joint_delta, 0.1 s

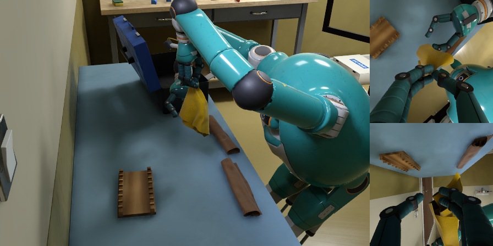R joints 112 88 -80 131 135 -13 -132, 459 -23 163, 21 92 -34, -97 22 -1, 30, tips 0 -24 145, 12 23 147, -12 23 147. L joints 144 53 -66 84 -52 109 -62, 438 47 306, -15 -14 -98, -73 -65 20, 0, tips 0 9 144, 12 -3 146, -12 -3 145. Torso joints 337. Base. Camera 688 1075 788, -18 -84 -51, -98 21 0

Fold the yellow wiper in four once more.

R527485468500472519530501t500500500i500500500m500500500 Lt500482490i500515492m500513493
